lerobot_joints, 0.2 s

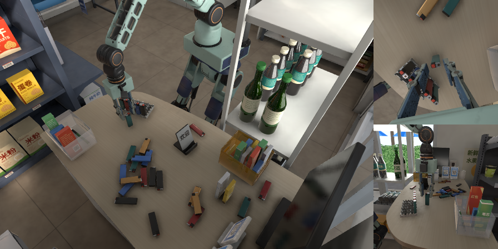R joints 3 43 14 87 -11 52 -75, 584 75 82, 0 2 -100, 100 -1 0, 40. Torso joints 383. Base. Camera 874 769 866, -43 -47 -77, -74 67 0
{"j1.pos": 2.6, "j2.pos": 42.6, "j3.pos": 14.3, "j4.pos": 87.0, "j5.pos": -10.6, "j6.pos": 51.9, "j7.pos": -75.0, "grip.pos": 29, "t1.pos": 383.1, "forward.pos": 0.0, "left.pos": 0.0, "turn_left.pos": 0.0}

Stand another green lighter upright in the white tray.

{"j1.pos": 13.7, "j2.pos": 43.8, "j3.pos": 21.3, "j4.pos": 87.9, "j5.pos": -2.2, "j6.pos": 50.0, "j7.pos": -85.9, "grip.pos": 29, "t1.pos": 383.2, "forward.pos": 0.0, "left.pos": 0.1, "turn_left.pos": 0.0}
